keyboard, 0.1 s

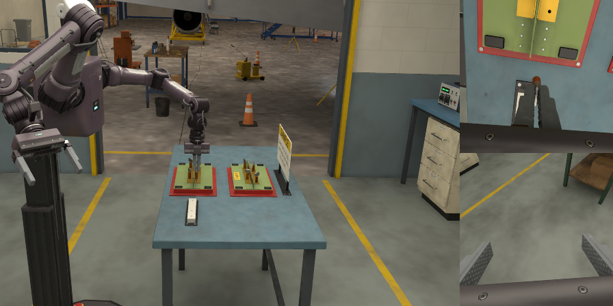R -410 408 1032, 58 60 -55, -68 -1 -73, 110. L -126 709 1917, 0 100 0, 99 0 11, 5. Base. Camera 853, 1 31 95, 100 -3 0

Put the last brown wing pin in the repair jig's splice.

L> f1 w11 q4 x4
